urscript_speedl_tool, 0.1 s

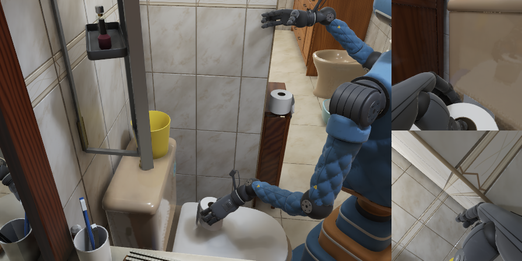R 316 399 1371, -72 6 -69, -69 4 73, 96, tips 17 -13 122, 29 106 124, 6 107 125, -18 107 121. L 45 1047 980, -49 77 41, 64 0 77, 20, tips 16 -28 123, 25 -63 124, 6 -65 124, -14 -63 120. Camera 1629, 0 56 83, 100 0 0

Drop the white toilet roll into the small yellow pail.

speedl(in_tool([0.000, 0.000, 0.000, 0.00, 0.00, 0.00]), a=5) # right
rq_move(0) # right
set_thumb([0.000, 0.000, 0.000]) # right
set_index([0.000, 0.000, 0.000]) # right
set_middle([0.000, 0.000, 0.000]) # right
set_ring([0.000, 0.000, 0.000]) # right
speedl(in_tool([0.171, 0.011, -0.148, 0.00, 0.00, 0.00]), a=5) # left
rq_move(241) # left
set_thumb([0.000, 0.000, 0.000]) # left
set_index([0.000, 0.000, 0.000]) # left
set_middle([0.000, 0.000, 0.000]) # left
set_ring([0.000, 0.000, 0.000]) # left
